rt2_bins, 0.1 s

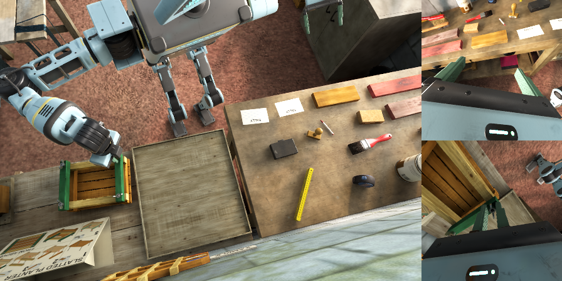R 389 -422 120, -1 -2 -100, -76 64 0, 18. L 254 520 183, 81 -11 -58, -39 -84 -39, 110. Base. Camera 730 -250 964, -28 17 -94, 44 90 3

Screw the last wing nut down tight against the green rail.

0 128 128 128 128 128 128 212 128 128 128 128 128 128 0 128 128 128
